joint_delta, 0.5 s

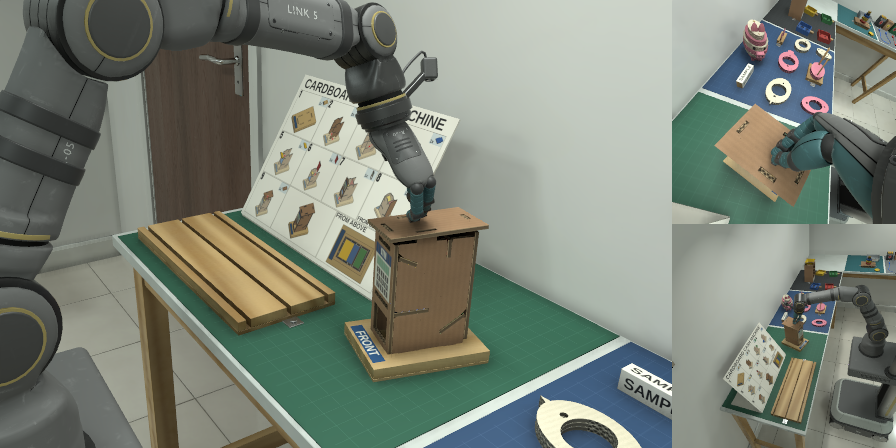R joints -12 22 -3 81 -20 72 128, 551 31 179, 38 28 -88, -21 -90 -38, 0, tips 12 36 105, 18 44 106, 3 42 105. Torso joints 486. Base. Camera 34 -547 473, 52 76 -38, 83 -56 3

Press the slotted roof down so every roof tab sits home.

R519521494474507496474500t501503499i500497499m500500500 B500500500
